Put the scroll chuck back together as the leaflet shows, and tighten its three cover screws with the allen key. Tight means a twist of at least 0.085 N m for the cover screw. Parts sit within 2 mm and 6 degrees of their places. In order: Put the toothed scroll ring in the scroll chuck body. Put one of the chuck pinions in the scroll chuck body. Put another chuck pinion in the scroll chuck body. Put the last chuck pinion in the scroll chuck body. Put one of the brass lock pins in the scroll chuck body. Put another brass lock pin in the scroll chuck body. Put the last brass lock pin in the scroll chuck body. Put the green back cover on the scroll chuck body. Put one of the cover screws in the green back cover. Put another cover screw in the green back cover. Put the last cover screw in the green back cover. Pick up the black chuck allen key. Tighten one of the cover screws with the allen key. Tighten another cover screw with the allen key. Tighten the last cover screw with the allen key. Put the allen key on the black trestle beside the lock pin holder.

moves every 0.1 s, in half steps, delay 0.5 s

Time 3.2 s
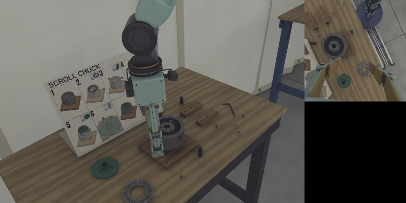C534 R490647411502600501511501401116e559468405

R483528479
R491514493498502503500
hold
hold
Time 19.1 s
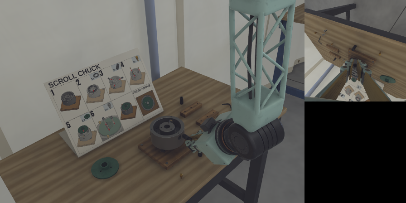C534 R525660422471566569430534438014e547487363

hold
hold
R495498506
R490498510
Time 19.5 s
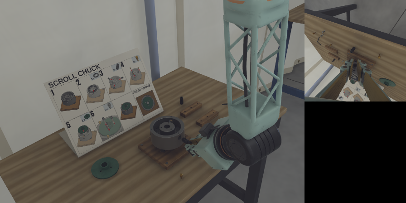C534 R525661422471567569430535437014e546487363

R486500514
R485500516
R486500514
R487500513
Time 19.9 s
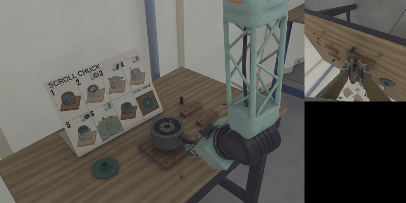C534 R524661422471566569430535437014e546487364

R487500513500500503500
R489500514
R490498513
R494498508
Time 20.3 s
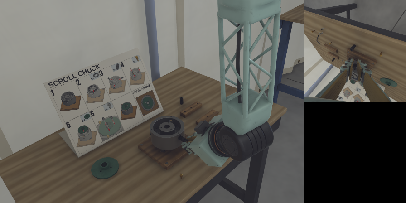C534 R521661426472567569430535438014e546487367

R495498503
hold
hold
R500498500500500500514
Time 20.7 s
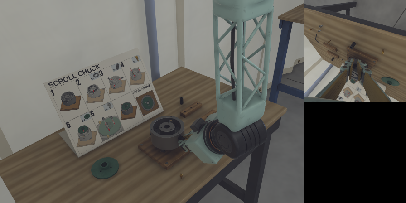C534 R519661428471567569430534438014e545487370

R500498500500500500507
hold
hold
hold
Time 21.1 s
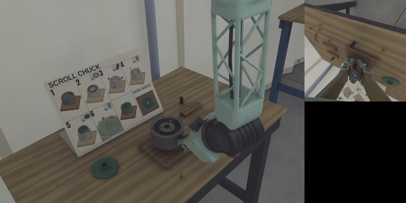C534 R518661429471567569430534438014e545487371

hold
hold
hold
hold
hold
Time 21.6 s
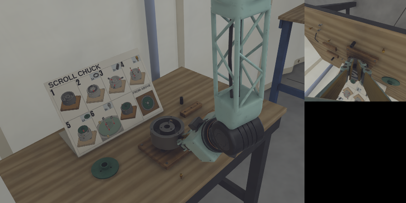C534 R518661429471567569430534437014e545487371

R507502495
R512502489
R514502486
R511500486
R507500491
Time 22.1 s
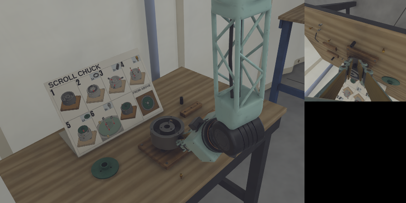C534 R518661429471567569430534438022e545487371

hold
hold
R502500501500500500487
R502500501
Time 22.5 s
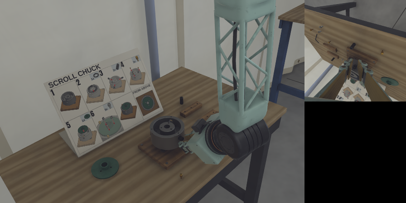C534 R521662426471567569430534437022e545487368

hold
hold
hold
hold
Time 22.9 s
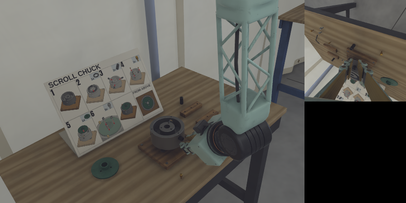C534 R521661426471567569430534438022e545487367

hold
R496500502
R492500507
R491500511
R490500513
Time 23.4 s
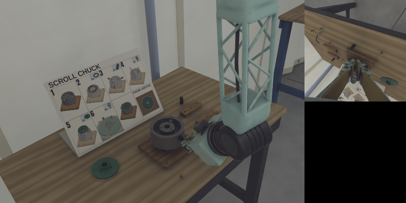C534 R521661426471567569430534437007e545487368

R490500510
R491500508
hold
hold
hold
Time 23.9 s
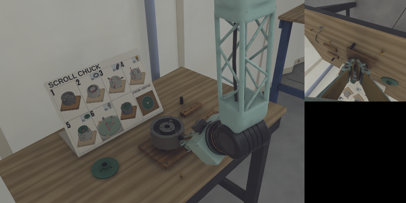C534 R520661427471567569430534438007e545487370

R509492492499502502500
R518486484498508503500
R524486483495516509500
R525494491493526515527
